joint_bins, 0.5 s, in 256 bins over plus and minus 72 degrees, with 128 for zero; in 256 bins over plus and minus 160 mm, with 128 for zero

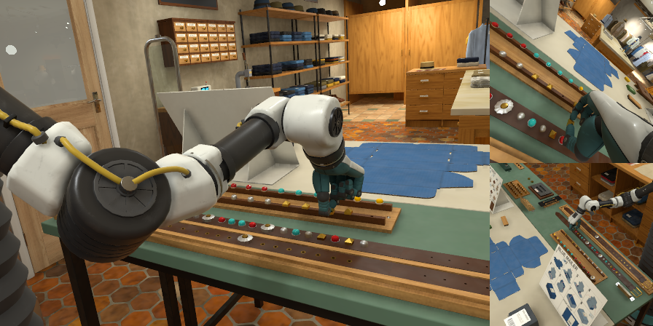R joints 18 38 83 40 -65 -4, 516 -479 49, -1 1 -100, 100 -1 -1, 2, tips 18 34 107, 19 58 108, 6 43 64, -10 41 57, -22 41 52. Torso joints 418. Base. Camera -107 -703 343, 81 53 -27, 52 -85 -10

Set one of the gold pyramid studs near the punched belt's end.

88 163 145 156 155 146 0 128 128 128 128 128 128 128 129 128 128 129 127 128 128 128 128 128 128 128
